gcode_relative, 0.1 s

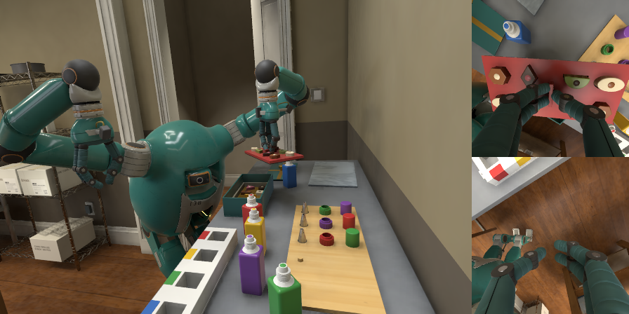R 332 -410 196, 0 0 -100, 11 -99 0, 12, tips 0 -15 145, 12 14 146, -12 14 147. L 429 80 183, -2 1 -100, 90 -44 -2, 1, tips 0 10 145, 12 -8 146, -12 -8 146. Base. Camera 1017 -602 378, -72 65 -23, 68 73 -9

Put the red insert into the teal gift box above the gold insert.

T1 G91 G1 X0.0 Y0.0 Z0.0 A0.0 B0.0 C0.0 S11.6
T2 G91 G1 X-16.0 Y-14.2 Z-0.3 A0.2 B0.2 C-7.6 S0.0
